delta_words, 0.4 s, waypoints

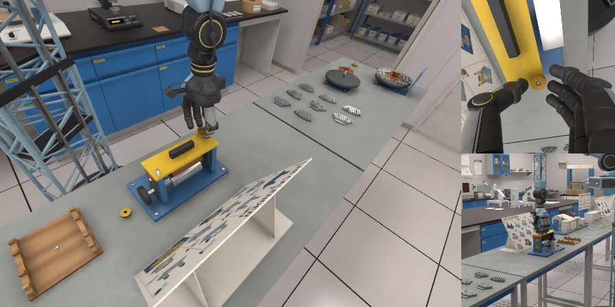R -44 441 540, 1 100 0, -47 1 88, 33, tips 0 -29 176, 30 27 178, 0 27 178, -30 27 178. Camera 626, 7 71 70, 100 -9 0

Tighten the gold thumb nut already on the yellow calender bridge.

R near 1 ccw 51 close 1t500499501i500498500m500499499r500498500
